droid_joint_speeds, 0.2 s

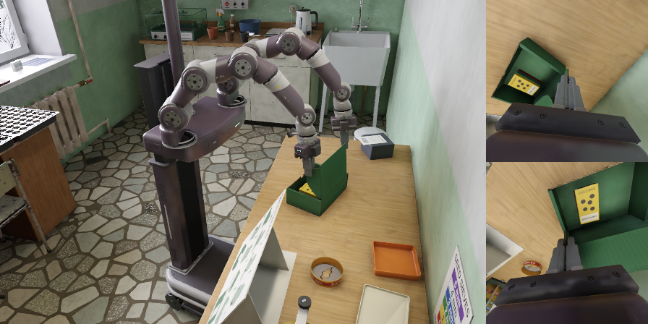R joints -25 35 27 77 -8 35 47, 500 -7 177, 13 -3 -99, 26 97 0, 6. L joints 8 42 17 79 10 33 -84, 559 237 179, 16 -8 -98, 92 38 12, 2. Torso joints 787. Base. Camera 891 -1124 947, -44 73 -52, 87 49 -5

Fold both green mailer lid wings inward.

[0.00, 0.00, 0.00, 0.00, 0.00, 0.00, 0.00, 1.00, -0.08, -0.18, 0.10, 0.28, -0.03, -0.26, 1.28, 1.00, 0.000, 0.000, 0.000, 0.00]
